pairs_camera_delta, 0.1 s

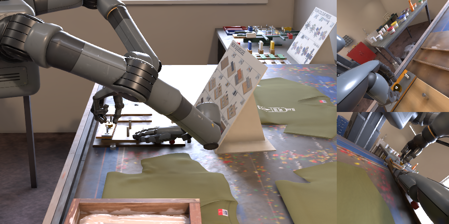R -25 136 1745, -24 85 46, -79 -45 42, 29, tips 58 103 74, 33 144 96, 6 153 101, -22 144 97. L -191 22 1805, 0 95 32, 94 12 -33, 24, tips 17 -26 123, 25 -67 124, 6 -67 124, -13 -41 66. Base. Camera 657, 0 -95 -32

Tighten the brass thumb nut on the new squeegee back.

R: position x=+1 y=+4 z=+0 rotation rx=-1.0 ry=+0.3 rz=-1.0 grip=-15 index index_x=+0 index_y=+0 index_z=-1 middle middle_x=-1 middle_y=-9 middle_z=+9 ring ring_x=+0 ring_y=-1 ring_z=+0 | L: position x=+0 y=+0 z=+1 rotation rx=-0.5 ry=-25.5 rz=-8.7 grip=-1 thumb thumb_x=+0 thumb_y=+0 thumb_z=+0 index index_x=+0 index_y=+0 index_z=+0 middle middle_x=+0 middle_y=+1 middle_z=+0 ring ring_x=+0 ring_y=+0 ring_z=+0 | base forward=+0 left=+0 turn_left=+0.0
